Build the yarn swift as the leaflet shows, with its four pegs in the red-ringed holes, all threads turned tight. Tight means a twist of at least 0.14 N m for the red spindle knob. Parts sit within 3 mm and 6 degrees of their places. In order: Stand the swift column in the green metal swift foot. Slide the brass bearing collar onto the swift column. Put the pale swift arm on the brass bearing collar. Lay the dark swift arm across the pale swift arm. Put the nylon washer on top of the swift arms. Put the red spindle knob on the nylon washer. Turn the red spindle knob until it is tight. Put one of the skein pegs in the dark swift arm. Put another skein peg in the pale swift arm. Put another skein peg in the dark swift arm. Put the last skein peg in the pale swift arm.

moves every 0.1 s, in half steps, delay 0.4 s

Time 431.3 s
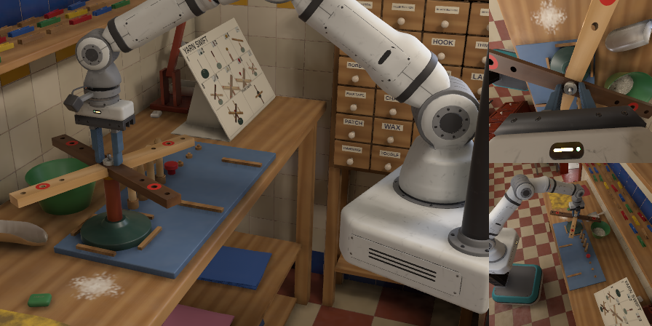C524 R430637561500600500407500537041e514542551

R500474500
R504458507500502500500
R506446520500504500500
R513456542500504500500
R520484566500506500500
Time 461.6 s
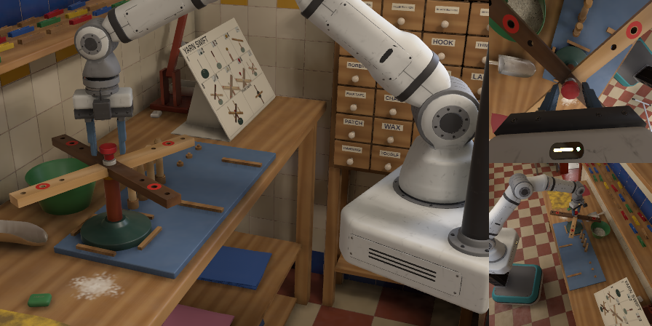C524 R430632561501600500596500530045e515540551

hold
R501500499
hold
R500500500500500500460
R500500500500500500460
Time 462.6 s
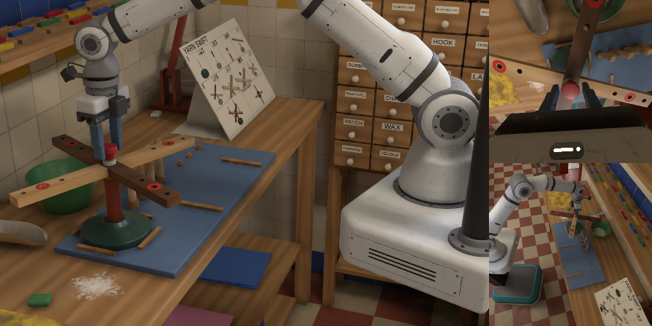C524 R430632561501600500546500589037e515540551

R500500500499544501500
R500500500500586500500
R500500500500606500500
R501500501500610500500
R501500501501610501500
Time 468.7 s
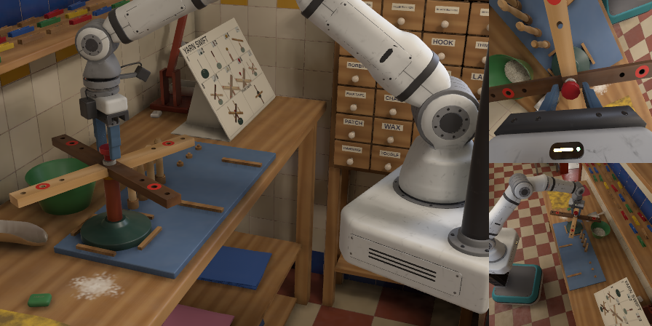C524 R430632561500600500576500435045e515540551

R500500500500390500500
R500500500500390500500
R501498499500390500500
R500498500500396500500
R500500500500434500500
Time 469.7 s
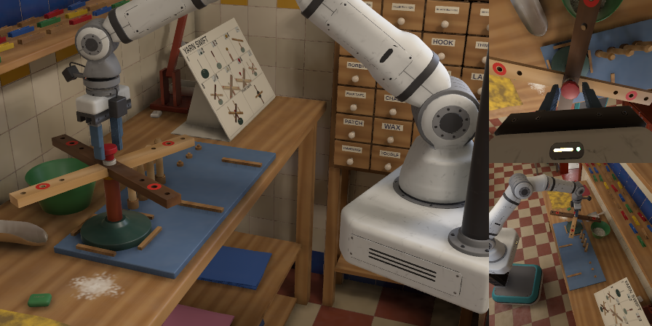C524 R430632561500600500546500589045e516540551

R500500500500500500460
R500500500500500500460
hold
R500500500500500500464
hold
R501500501500508500500
R501500501500546500500
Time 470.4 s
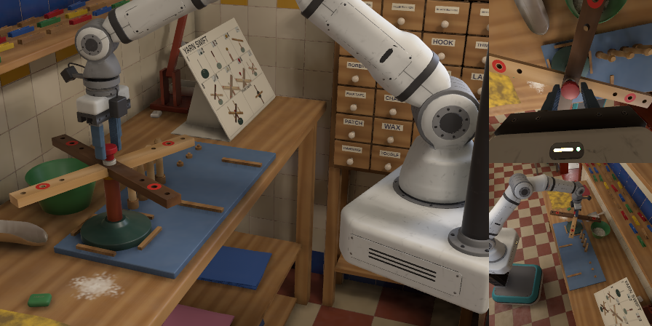C524 R430632561500600500545500589035e515540551

R501500501500588500500
R501500501500608500500
R501500501500612500500
R501500501500614500500
R501500501500614500500
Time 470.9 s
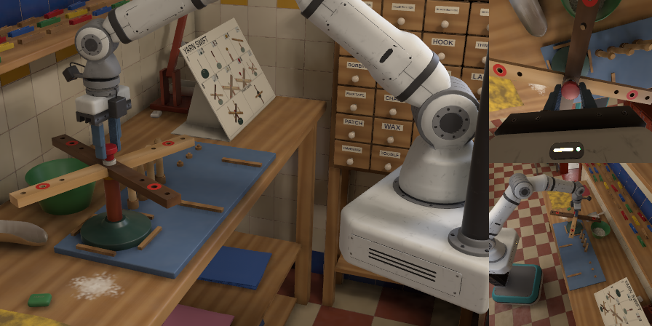C524 R430632561500600500564500577034e515540551

R501500501500614500500
R501500501500614500500
R501500501500614500500
R501500501501614501500
R501500501501614501500
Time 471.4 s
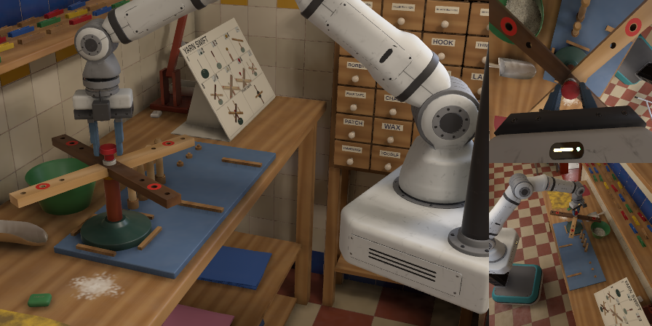C524 R430632561500600500599500485034e515540551

R501500501500612500500
R501500501500612500500
R501500501501614501500
R501500501501614501500
R501500501500612500500
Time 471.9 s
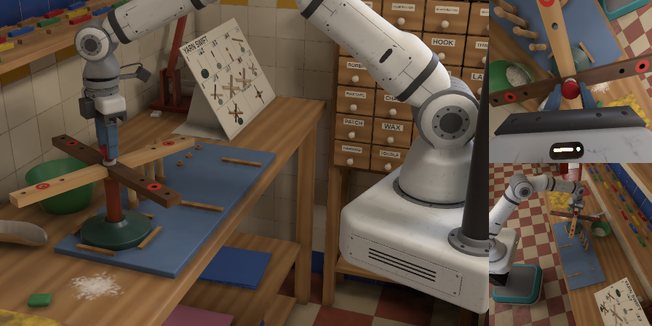C524 R430632561500600500537500407034e515540551

R501500501501612499500
R501500501500614500500
R501500501500614500500
R501500501500614500500
R501500501500614500500
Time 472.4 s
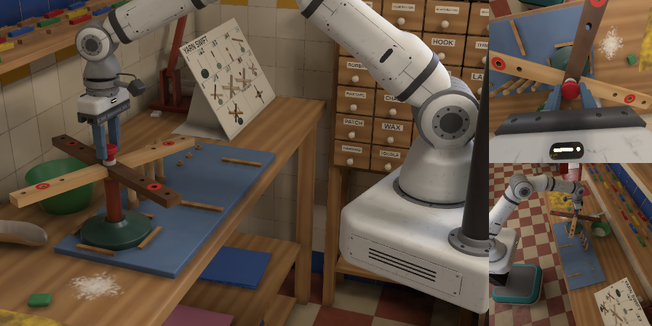C524 R430632561500600500440500420034e515540551

R501500501500612500500
R501500501500612500500
R501500501500608500500
R501500501500586500500
R501500501500562500500
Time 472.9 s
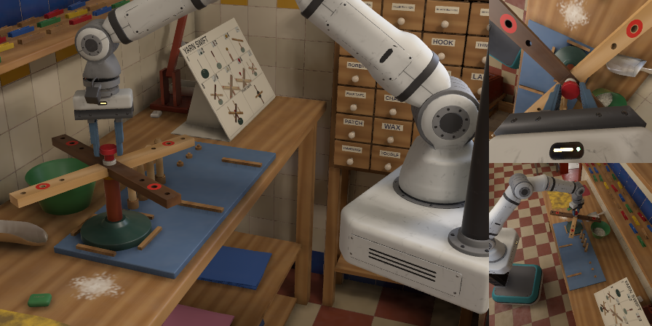C524 R430632561500600500401500512034e515540551

R501500501500550500500
R501500501500546500500
R501500501500546500500
R501500501500544500500
R500500500500530500500
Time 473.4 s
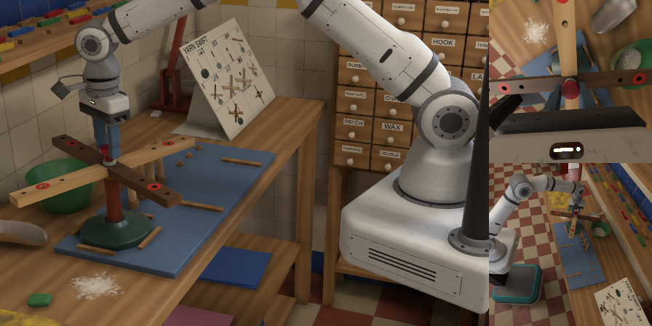C524 R430632561500600500438500578034e515540551

hold
hold
R499500499500502500510
R499500499500502500509
hold
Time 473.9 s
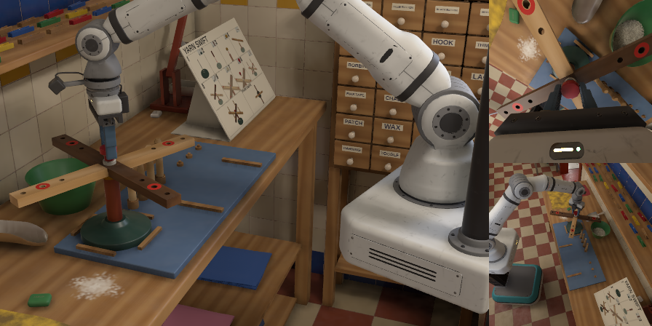C524 R430632561501600500465500594034e515540551

hold
R500496500
R500480500500498500500
R501464501500494500500
R502456504500486500500
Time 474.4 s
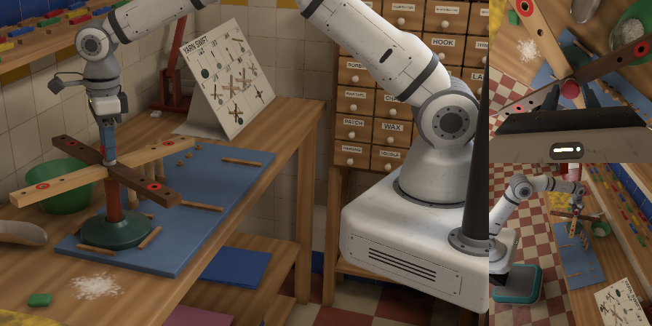C524 R430632561501600500466500594043e515540551

R502456507500480500500
R500462511500480500500
R503470517500482500500
R505482524500482500500
R505494530500482500500
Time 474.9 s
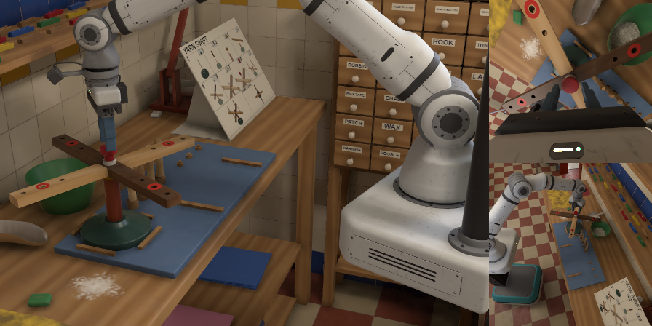C524 R430625562501600500459500591043e517538551

R505506535500480500500
R505516541500478500500
R507526548500472500500
R509534555500468500500
R509536558500464500500
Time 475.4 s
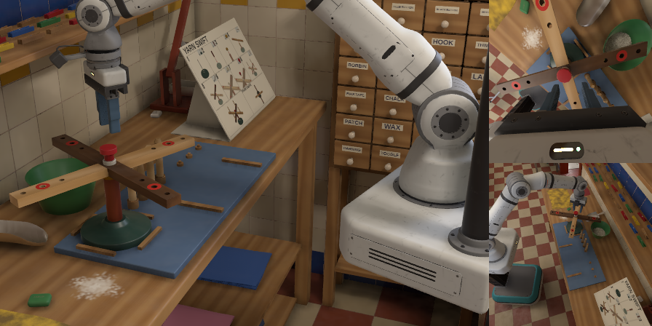C524 R431620567500600500444500583043e519536554

R510536556500464500500
R509538549501468501500
R507540539501470501500
R504542531500472500500
R504544523501474499500
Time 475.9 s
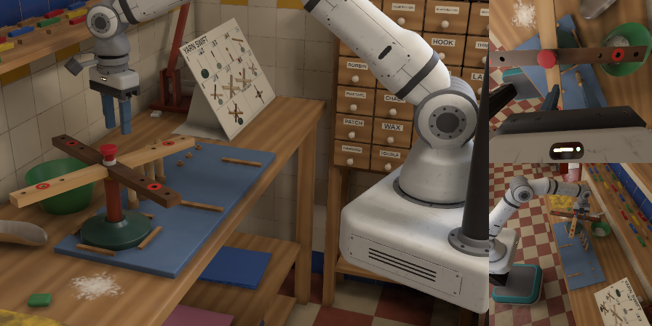C524 R433628581500600499423501564043e518539561

R502542513501480499500
R502532504500484500500
R501518501
hold
hold
